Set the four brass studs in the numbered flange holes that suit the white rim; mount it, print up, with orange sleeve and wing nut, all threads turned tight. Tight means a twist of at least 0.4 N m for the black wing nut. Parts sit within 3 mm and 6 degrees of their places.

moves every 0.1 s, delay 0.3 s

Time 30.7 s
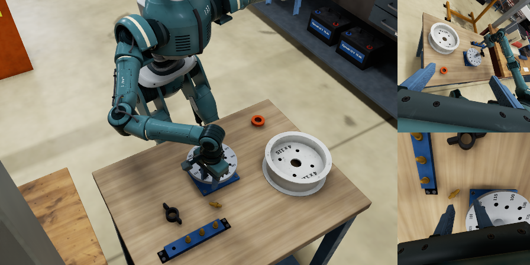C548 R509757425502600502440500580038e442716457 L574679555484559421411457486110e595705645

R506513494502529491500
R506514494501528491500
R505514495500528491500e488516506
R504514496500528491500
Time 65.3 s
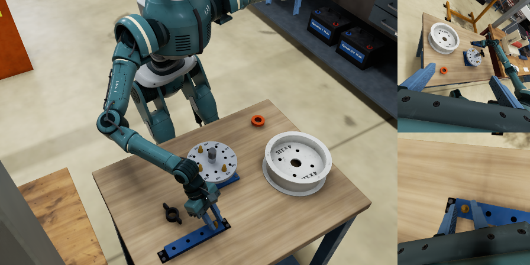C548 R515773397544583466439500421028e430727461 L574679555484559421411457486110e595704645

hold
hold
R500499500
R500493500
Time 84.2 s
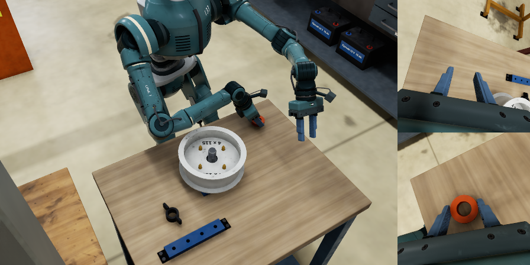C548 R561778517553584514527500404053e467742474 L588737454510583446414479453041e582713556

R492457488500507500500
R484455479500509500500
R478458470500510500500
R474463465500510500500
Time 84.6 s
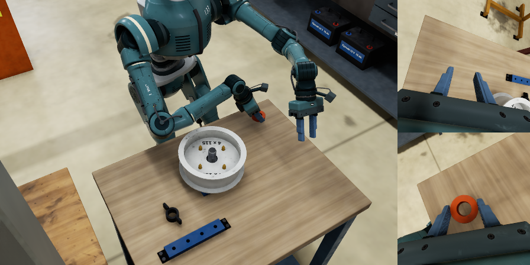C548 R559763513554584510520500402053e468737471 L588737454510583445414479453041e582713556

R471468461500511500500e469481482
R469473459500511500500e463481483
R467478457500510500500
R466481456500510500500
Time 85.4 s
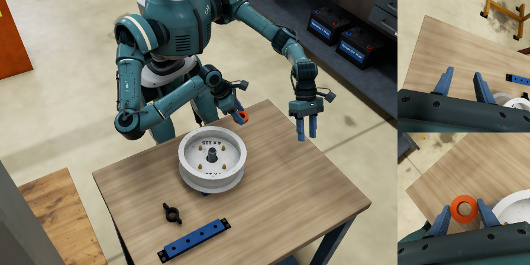C548 R535742483555584495492500400053e440723459 L588737454510583445414479453041e582712556

R465497456500510500500
R468502459500510500500
R475506467500508500500
R484509480500505500500
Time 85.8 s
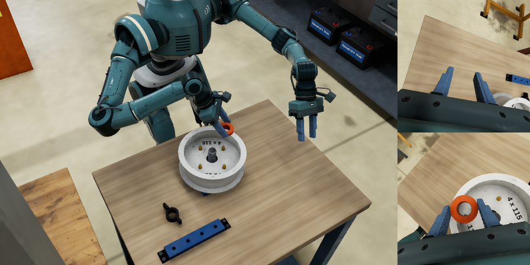C548 R520739464554584487477500403053e421718460 L588737454510583445414479453041e582712556

R492508491500503500500
R497504497
hold
hold
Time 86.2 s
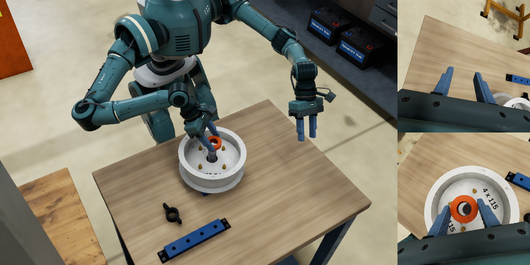C548 R513742455552583483469500405053e412716463 L588737454510583445414479453041e582712556

R500503500
R500506500
R500509499
R500509499
R499511500
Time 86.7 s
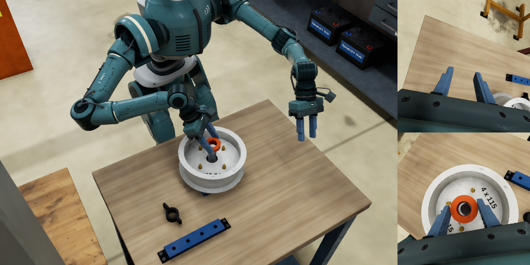C548 R513743455552584483469500405053e411716463 L588737454510583445414479453041e582712556

R499513501
R500519500
R500522500
R499520501
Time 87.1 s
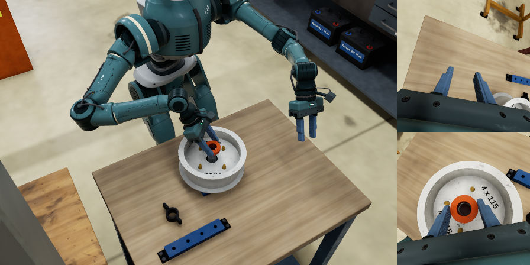C548 R513747454552583483469500405053e410718464 L588737454510583445414479453041e582712556

R499516501
R500512500
R500510500
hold
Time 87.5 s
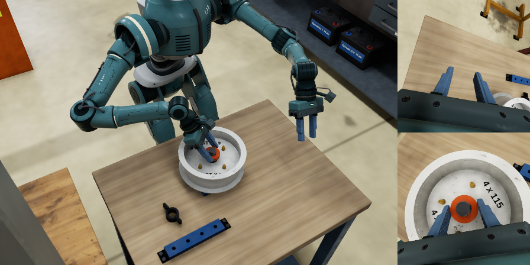C548 R513757454553583483469500405053e409720465 L588737454510583445414479453041e582712556

R499504501
hold
L500500500
R499504501501500501513
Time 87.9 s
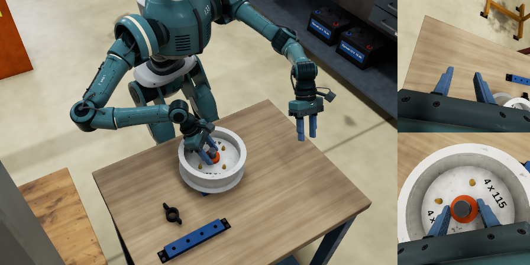C548 R513758454553583482469499405053e409721466 L588737454510583445414479453041e582712556

hold
R500503500
hold
R501501501
R501495500
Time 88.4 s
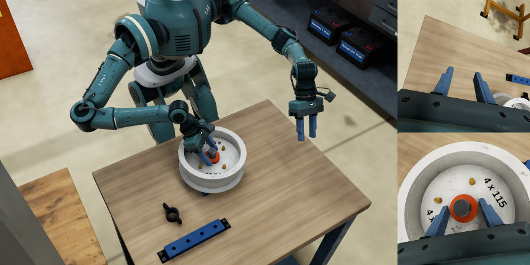C548 R512759454552583482469499405066e409721466 L588737454510583446414479453041e582712556

R500488500
R499476499499497502500
R497469496499493504500
R492468488499489507500
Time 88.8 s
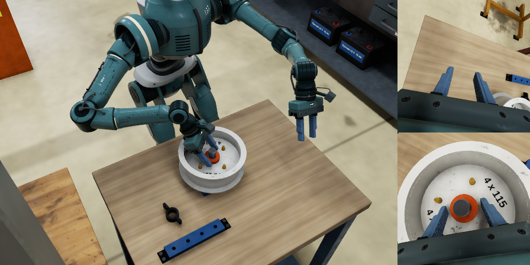C548 R513758454552584483469500405066e410720465 L588737454510583446414479453041e582712556

R485473480499486509540
R479481474498484509540
R477488470498483509538
R475495467498483510500
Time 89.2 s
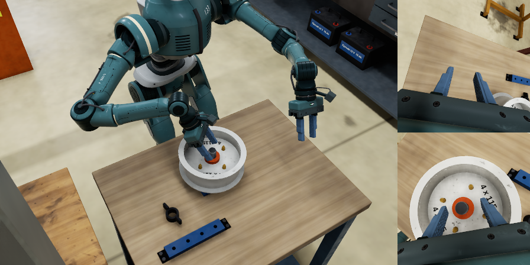C548 R510746451548587487480496402068e411715463 L588737454510583445414479453041e582712556

R475501466498484510500
R475506467498484510500
R475509468498484510500
R475513468498484510500
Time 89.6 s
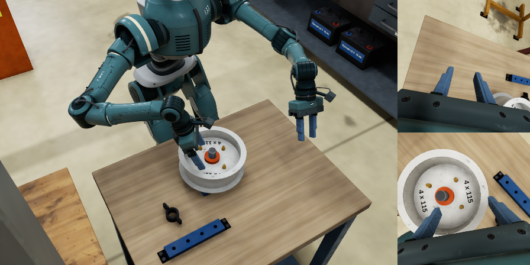C548 R500742439538593495505493400104e411712462 L588737454510583445414479453041e582712556

R476517469498484510500
R477521471498483510500
R478524472498483510500
R481528475497484509500
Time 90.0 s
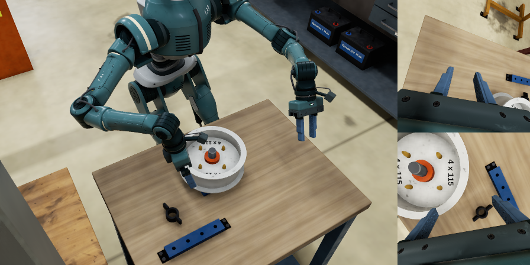C548 R490746425525597500529493404110e414712461 L588737454510583445414479453041e582712556

R483532479497484509500
R487534485498485509500
R491531490498486508500
R495524495498490506500
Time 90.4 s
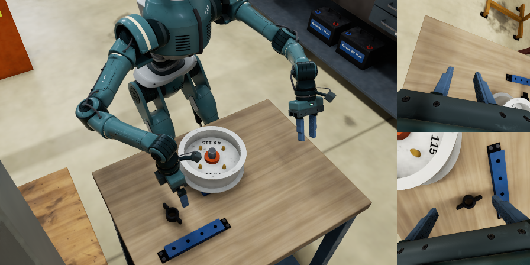C548 R481757414511599501551495414110e418714460 L588737454510583445414479453041e582712556

R497515498499494504500
R499507499
hold
hold
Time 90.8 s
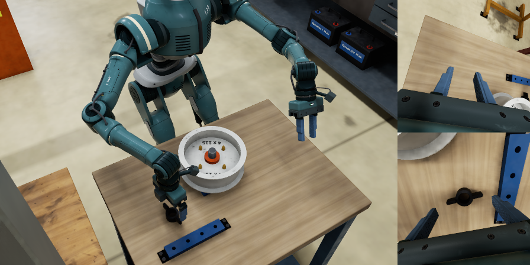C548 R478768410501600500565500424110e422716460 L588737454510583445414479453041e582712556

hold
R501505500
R502511500
R502517500500501500500
R501520500
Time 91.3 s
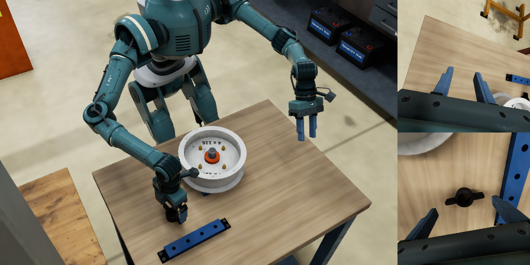C548 R478769410500600500566500425110e422717460 L588737454510583445414479453041e582712556

R500519500
R500514500
R500507500
R500503500
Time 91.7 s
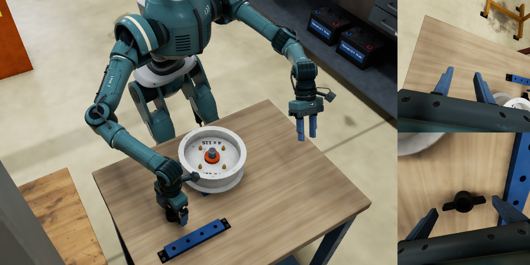C548 R478777410500600500566500424110e423719460 L588737454510583445414479453041e582712556

hold
R500500500499500500460
R500500500500500500460
R500500500500500500460
